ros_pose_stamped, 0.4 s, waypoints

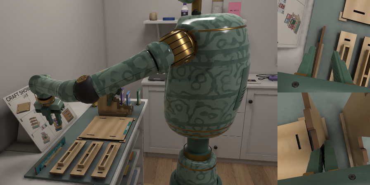R 578 -165 91, 34 10 -93, 28 -96 0, 5. L 575 279 155, 9 -32 -94, -96 -29 0, 32. Base. Camera -238 1067 636, 43 -85 -31, -90 -44 -2
right_pose: {position: {x: 0.5784, y: -0.1649, z: 0.0906}, orientation: {x: -0.974, y: -0.139, z: -0.180, w: 0.025}}
right_gripper: {position: 0.0055}
left_pose: {position: {x: 0.5751, y: 0.2785, z: 0.1553}, orientation: {x: 0.790, y: -0.589, z: 0.135, w: 0.103}}
left_gripper: {position: 0.0316}
base: {forward: 0.0000, left: 0.0000, turn_left: 0.000}

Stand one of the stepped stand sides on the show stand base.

right_pose: {position: {x: 0.5775, y: -0.1648, z: 0.0920}, orientation: {x: -0.973, y: -0.139, z: -0.180, w: 0.025}}
right_gripper: {position: 0.0000}
left_pose: {position: {x: 0.5751, y: 0.2785, z: 0.1552}, orientation: {x: 0.790, y: -0.589, z: 0.135, w: 0.103}}
base: {forward: 0.0001, left: 0.0001, turn_left: 0.000}
